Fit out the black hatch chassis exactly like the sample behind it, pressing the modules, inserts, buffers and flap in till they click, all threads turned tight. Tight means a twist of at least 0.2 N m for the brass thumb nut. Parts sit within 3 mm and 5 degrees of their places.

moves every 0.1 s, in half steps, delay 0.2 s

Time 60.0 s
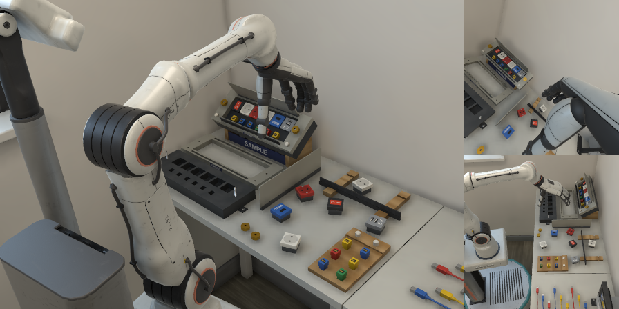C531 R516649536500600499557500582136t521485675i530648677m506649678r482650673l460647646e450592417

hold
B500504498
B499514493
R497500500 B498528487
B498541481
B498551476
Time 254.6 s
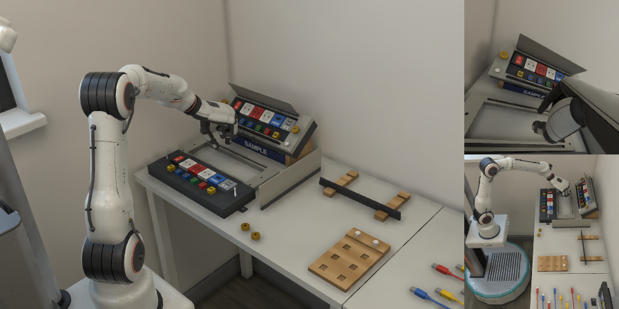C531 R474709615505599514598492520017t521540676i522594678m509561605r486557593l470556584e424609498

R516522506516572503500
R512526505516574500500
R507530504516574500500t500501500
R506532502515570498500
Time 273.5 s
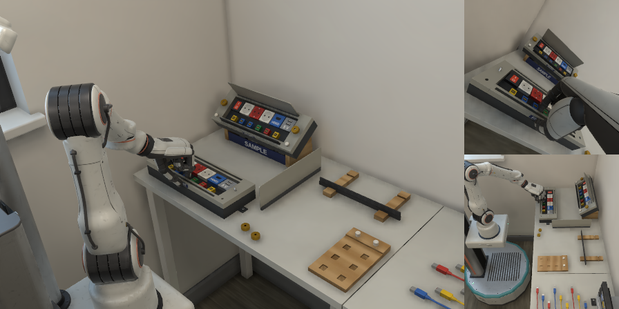C531 R441718577517598505575483564005t518551676i525590678m509564589r486561580l469559572e416601464

R501468498t500494500i499505500m500499502r500499502l500499502
R500458497t502488501i499506501m500499508r500496505
R500472497t503490501i499504500m500497511r500497509l501497507
Ri499500500m500498510r500500506l501499504
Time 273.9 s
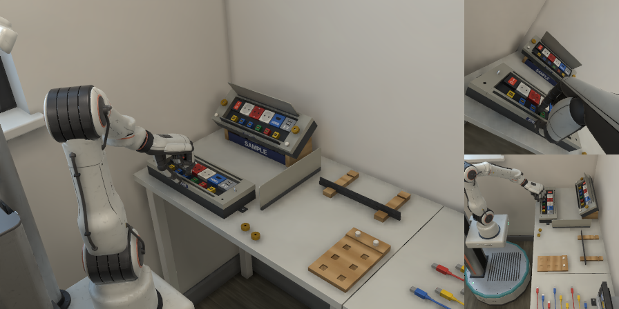C531 R441712577517598506575483564014t518544676i523595678m509563592r486559582l469558574e417601460

Ri499498500m500498505r500500504l501498507
Ri499497500m500500503r500499504l501499506
Ri499498500m500501503r500499504
Rt501500501r500500503
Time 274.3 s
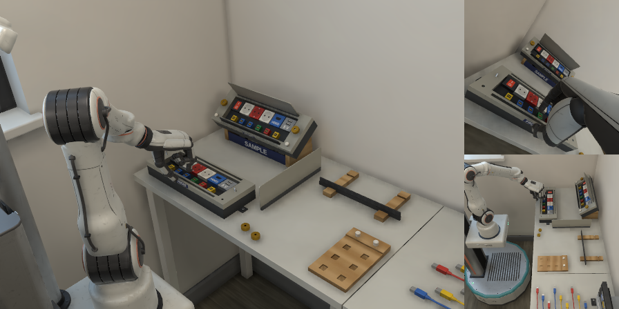C531 R441711577517598506575483564018t520539676i522595678m509560602r486557590l470555582e417601459

Rm500501502r500500502l500500501
R503500500
hold
hold
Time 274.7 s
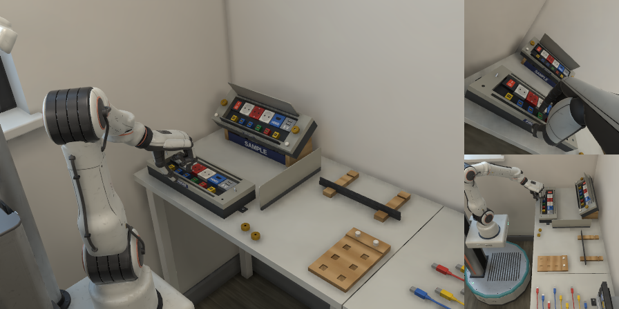C531 R441711577517598506575483564018t521539677i521595678m509561604r486557593l469555584e417601459

hold
Rt500498500i500502501m499500502
Rt500487502i500516503m499501514
Rt500468503i505534503m497520549
Rt500456499i510544498m498552565
Rt500461496i508531497m499580551
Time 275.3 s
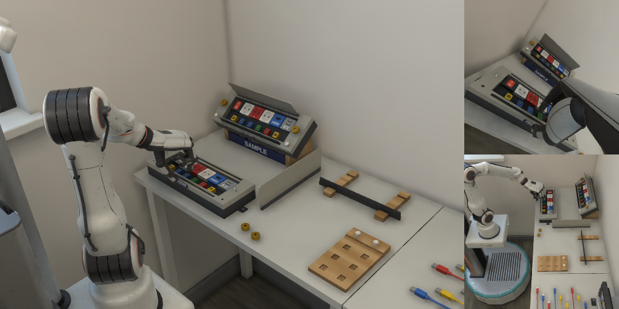C531 R441711577517598506575483564033t521530678i522606681m508561616r486557593l469555584e417601459

Ri507518496m503557520
Ri504507498m503534502
Rm502513499
Rm500508500
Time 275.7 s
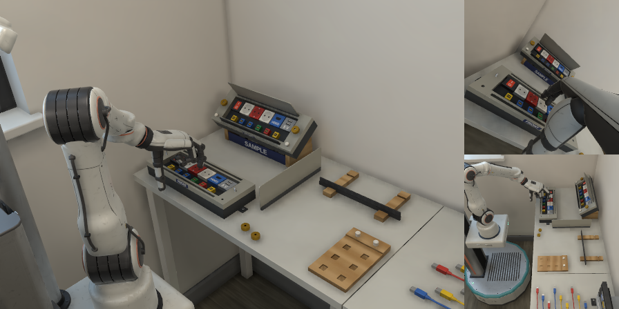C531 R441711577517598506575483564136t521486676i532647678m508639678r486557593l469555584e417601459

hold
hold
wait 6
R500496497t500504501i500498501m500499500
R500490497t500510501i500490501m500494500
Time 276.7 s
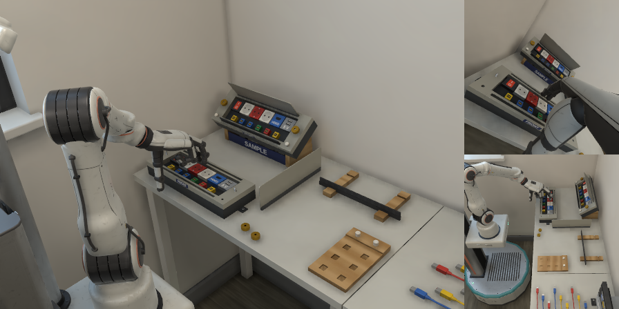C531 R441711577517598506575483564136t521485675i534649677m509649678r486557593l469555584e417601459

R501484498t500515501i500485501m500488500
R507482495500498500500t500513500i500488500m500488500
R513482488499496502500t500511500i500490500m500488500
R520484477500492503500t500512500i500489500m500488500
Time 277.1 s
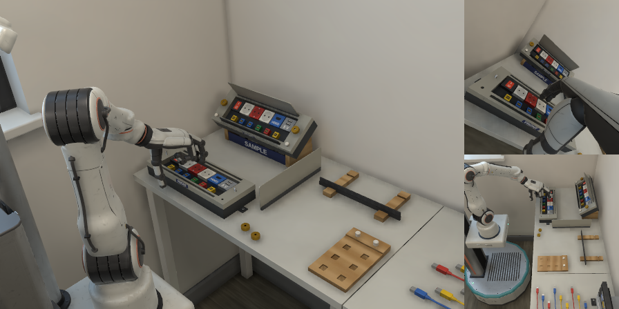C531 R441709577517598506575483564115t521500677i534634678m509638678r486557593l469555584e417601457

R529488470500490503500t500514500i500489500m500488500
R538494462502490504500t500512500i500489500m500488500
R544498456502486504500t500510500i500489500m500488500
R549498450502484504500t500509500i500488500m500488500
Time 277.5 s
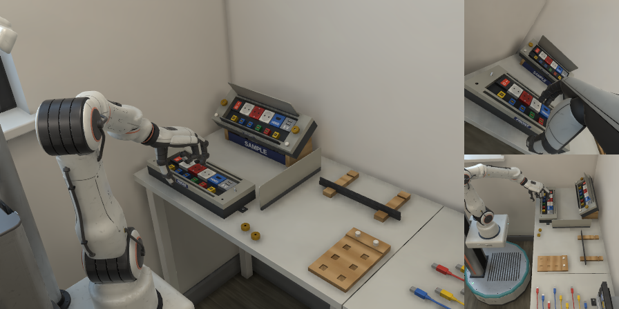C531 R449707569514599507570486570081t521517677i534618678m509620678r486557593l469555584e416602447

R550498448500482506500t500509500i500488500m500488500
R544498456500484506500t500509500i500488500m500488500
R536498465500488503500t500509500i500494500m500488500
R532498467500488503500t500508500i500494500m500495500
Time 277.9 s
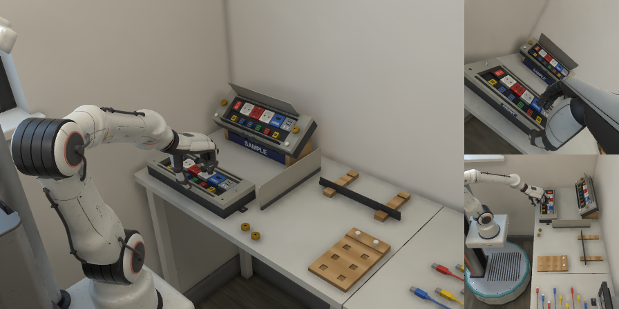C531 R457707561509599508561488578057t521527677i534604678m509606678r486557593l469555584e409606435

R530498468500488503500t500503500m500496500
R528498471500490503500t500499500i500499500m500499500
R528500474500490503500t501506499i500496499m500495499r500501499l501500499
R528500474499490502500t500502500i500500499m500499500r500500501l501500500
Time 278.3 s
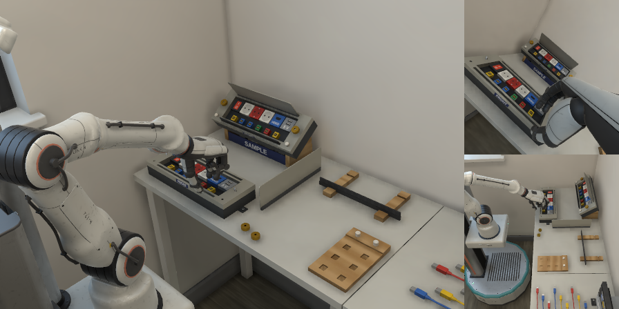C531 R463707554505599509554489583044t521533677i534598678m509599678r486557593l469555584e401607433

R528500474497490503500r500500501
R529498472499488504500i500502500
R531500471499488504500
R532500469500488503500i500500501
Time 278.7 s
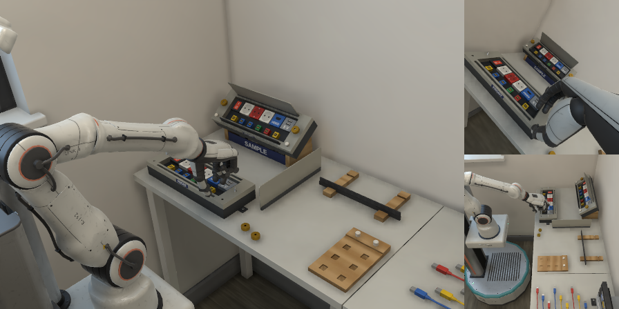C531 R469707548502600509547491588041t521535677i534598677m509598678r486557594l470555584e396607437

R538502462499484504500
R546502453498480506500
R549508453498480506500
R549516453498482506500
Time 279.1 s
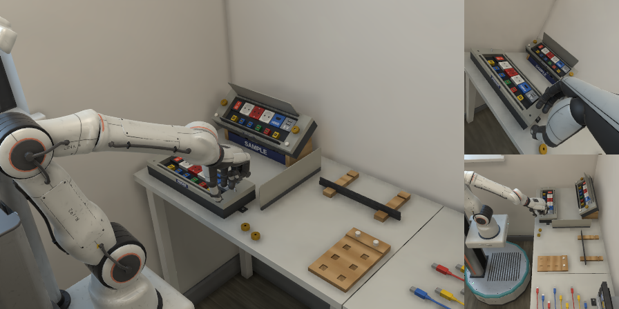C531 R477707540497600509537493593042t521535677i534598678m509598678r486557594l470555584e395605446

R543522460497484503500
R533524468497488503500
R524526476496490502500
R519524482496492502500
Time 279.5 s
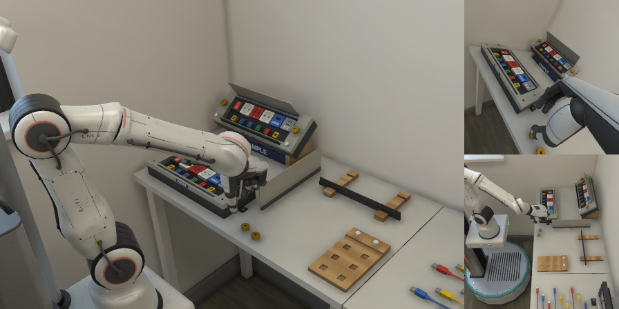C531 R487711531492599508525494597042t521535677i534598678m509598678r486557594l470555584e404602456

R511522488499494502500
R507520492499496502500
R504516495
R503514497498498499500
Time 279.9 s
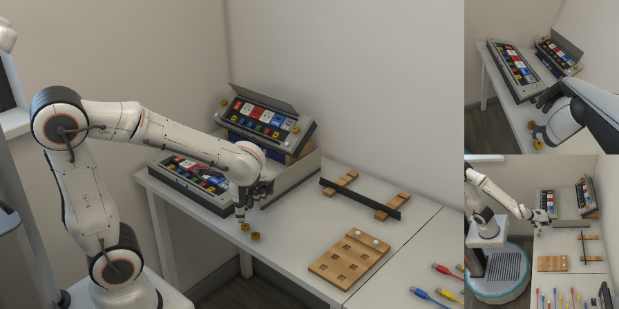C531 R489716529490599507521496598042t521535677i534598678m509598678r486557594l470555584e411601459

R500512497500498500500
R500510500
R500504500
hold
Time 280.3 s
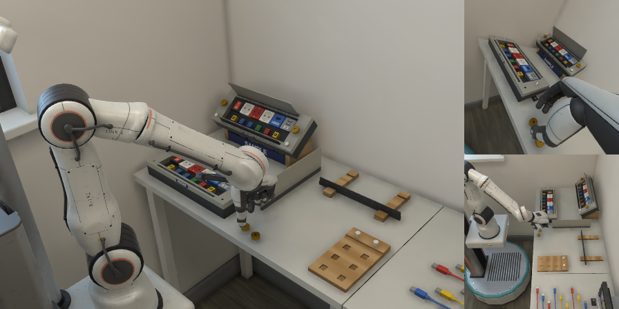C531 R489719529490599506520496598042t521535677i534598678m509598678r486557594l470555584e413601460

hold
hold
R500528497t500503500i500497500m500498500
R500552497t500505500i500494500m500495500
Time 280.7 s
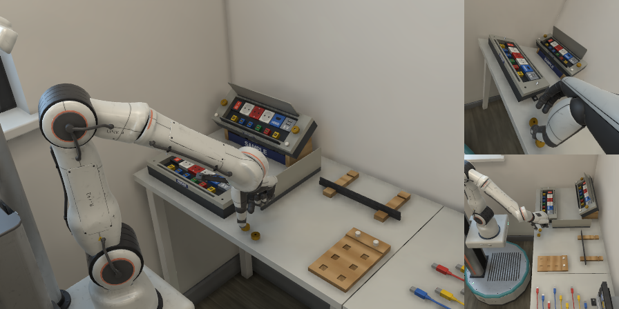C531 R489719529491599506520496598041t521535677i534598678m509598678r486557594l470555584e413601460

R501548498t500505500i500494500
R501526498t500505500i500494500m500495500
Rt500504500i500494500m500495500
R498504499498500499500t500504500i500494500m500495500
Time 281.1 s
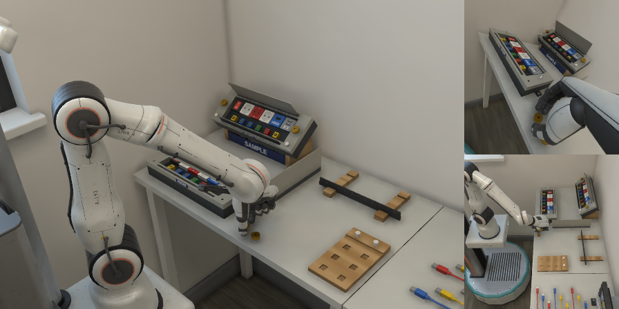C531 R489727529490599506520496598030t521541677i534591678m509592678r486557594l470555585e419601463

Rt500504500i500494500m500495500
Rt500505500i500493500m500495500
Rt500506500i500493500m500495500
Rt500501499i500499499m500495500
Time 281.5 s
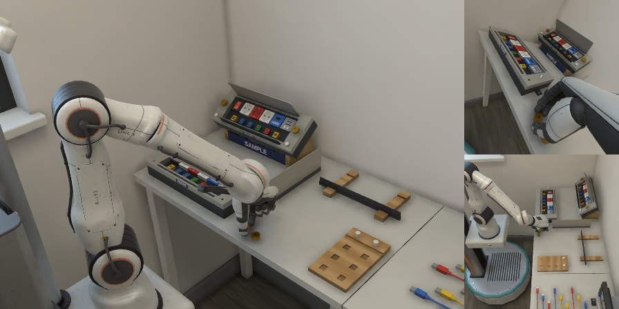C531 R489727528491599505520497598020t522543677i534584679m509586678r486557594l470555585e419601462

Rm500495500
Rt500507498i499494498m500499499
Rt501517496i498490498m500497498r500501497l500501498
Rt502525493i498487496m500493496r500500496l501500496
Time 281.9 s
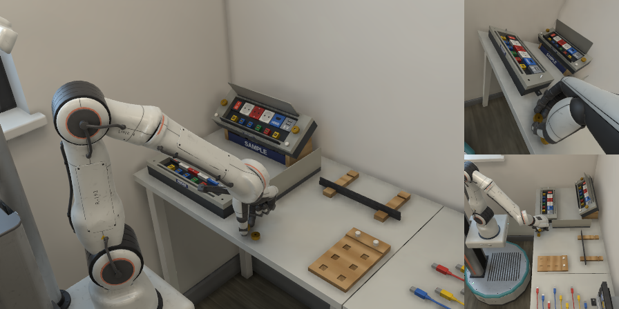C531 R489727529491599505520496598018t522543677i534582678m509581678r486557594l470555585e419601462

R498502499t502527492i497486495m500490495r500500496l501500496
R497488500t502525492r500500496l501501496
R497470503r500500496l501501496
R492448512t503522494i497488496m499492497r500501496
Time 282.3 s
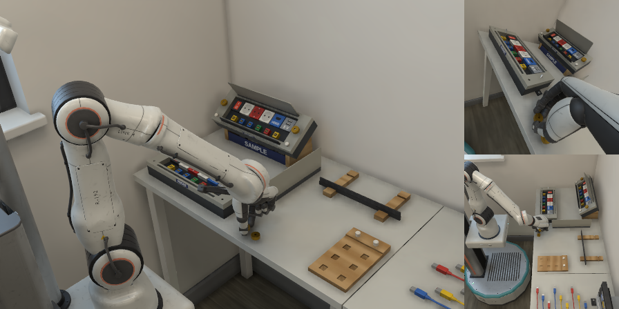C531 R489726528491599505520497598015t521545677i534581679m509582677r486557588l470557579e418601462

R483436522t503518495i498489496m499493497r499501496l500500497
R466430548t503519495r499501496l500500497
R450434570t503521494i497487496m499491496r499501496l500501497
R437448588t504524493i496487496r500501497l500501497
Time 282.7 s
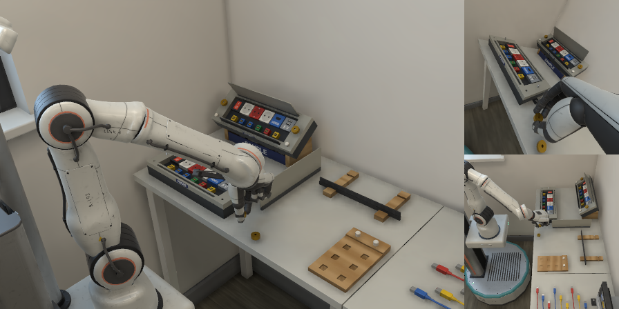C531 R484712536491599505520497598015t521545677i535581679m509582678r486558583l470557575e409602458

R430466596t504525492i496486495m500490495r500502498l500501498
R427484599r500502498l500501499
R427494599r499502499l500501499
R428498601
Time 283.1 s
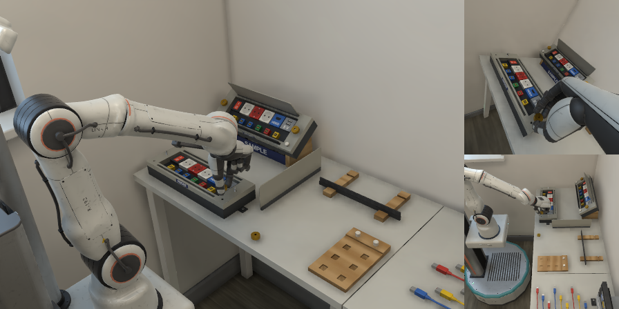C531 R470706554491600504520498598015t521546677i534582679m509582677r486559580l469558573e407602452

R426498603
R426500603
R426500600
R427500599
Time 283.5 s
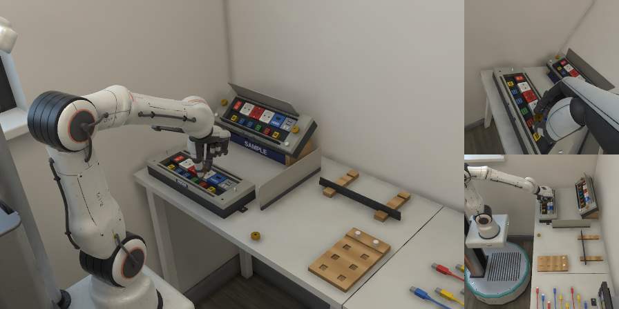C531 R454706577491600503520498598015t521546677i534582679m509582677r485560580l469559572e414601457

R427498599
R426498600
R427498599
R441500583
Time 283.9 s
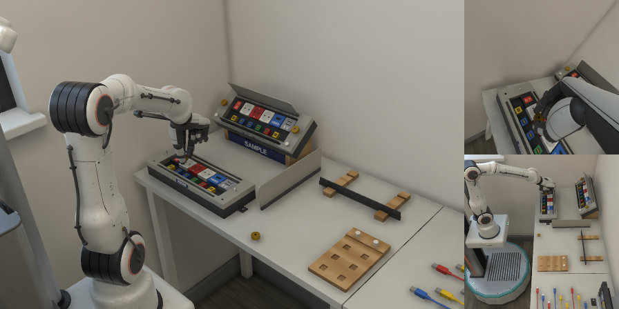C531 R438706599491600504520498598015t521546677i534582679m509582677r485560580l469559572e419602471

R450500570
R462500552
R473500537
R482502524
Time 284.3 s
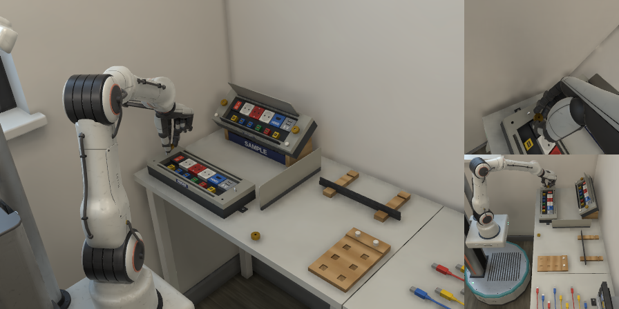C531 R426706616491600504520498598015t521546677i534582679m509582677r485560580l469559572e420604483

R491502513t504521494m499492497r500501499
R496500505t504518495i498488496m499493497
hold
Rm500494497
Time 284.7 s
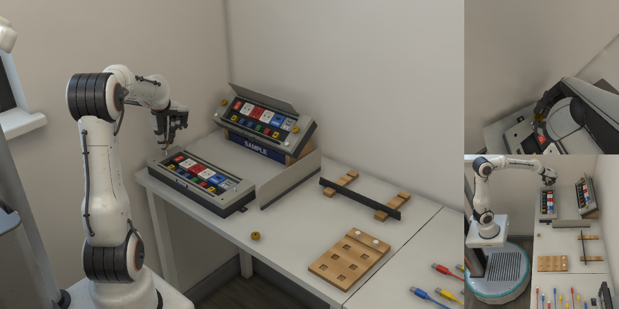C531 R424706619491599505520497598015t522545677i535582679m508582677r486561579l469559572e419605487

hold
R501500496
R501508496
R500516497
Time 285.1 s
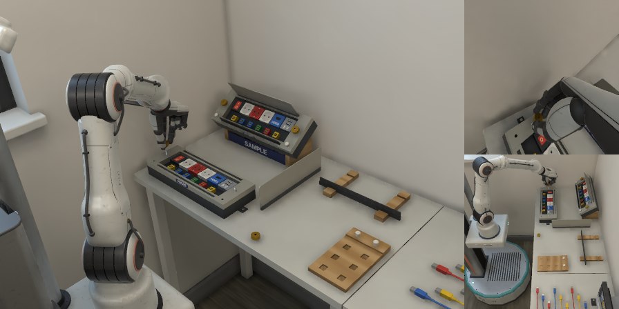C531 R424707619491599505520497598015t522545677i535582679m509582677r486561579l469559572e419605486

R500518497
R498512496
R500508497
R501508498
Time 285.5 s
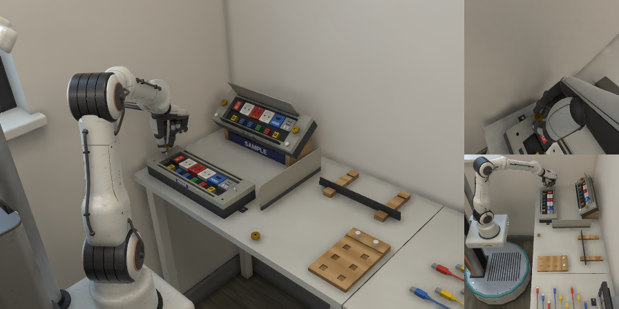C531 R423710618491599505520497598015t522545677i535582679m509582677r486561579l469559572e419605488

R501510498
R500512497t503521494i496487495m500493497
hold
R501500498t503522493
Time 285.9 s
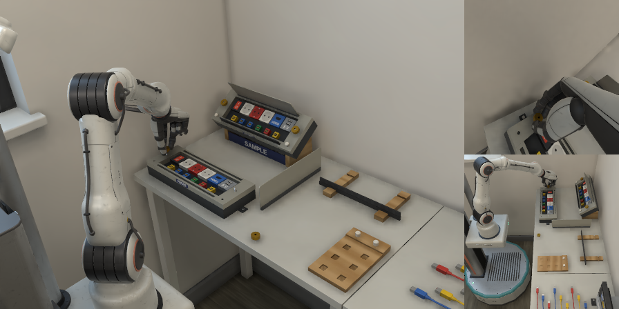C531 R423713618491599505520497598015t522545677i535582679m509582677r486561579l469559572e419605489

R501498498
hold
R501496498500498500500t502517496i498490497m499495498
Rt501506499i499497499m500498499
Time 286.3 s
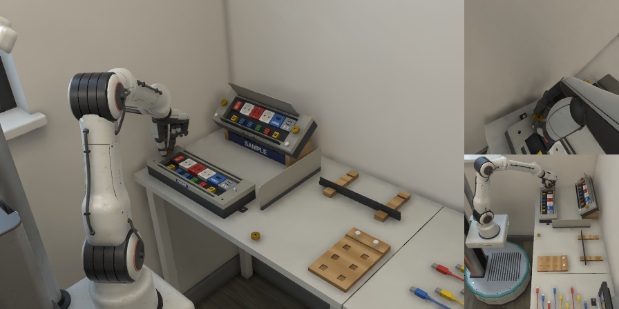C531 R423713618491599505520497598016t522545677i534582679m509582677r486561579l469559572e419605489

R500498500t500499500i500501500m500501500
Rt500499500i500501500
Rt500499500i500502500m500502500
Rt500499500i500502500m500503500
Rt500496499i500507499m500506500r500499502l500499502
